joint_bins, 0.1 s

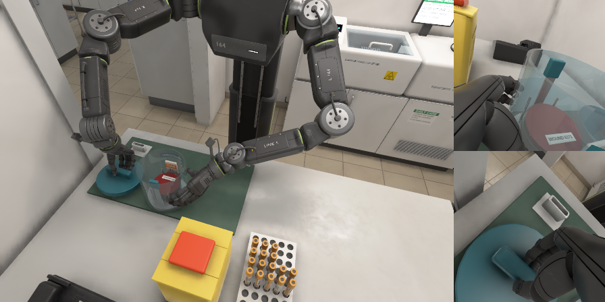R joints 86 30 -121 66 107 -70 -156, 557 -235 53, 40 6 -91, -91 -12 -41, 19, tips 14 23 104, 18 55 106, 3 55 105, -10 54 102, -23 52 92. L joints 46 33 -83 91 -14 -20 144, 539 -20 73, 12 -86 -50, -99 -14 1, 81, tips 13 21 97, 17 -101 97, 3 -100 99, -10 -95 99, -24 -93 82. Torso joints 819. Base. Camera 912 297 711, -64 -27 -72, -40 91 2

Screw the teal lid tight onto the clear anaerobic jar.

131 127 130 126 131 119 127 14 128 128 128 128 128 128 128 128 128 128 128 128 128 128 128 128 128 128 128 128 128 128 255 128 128 128 128 128 128 128 128 128 128 128 128 128 128 128 128 128 128 128
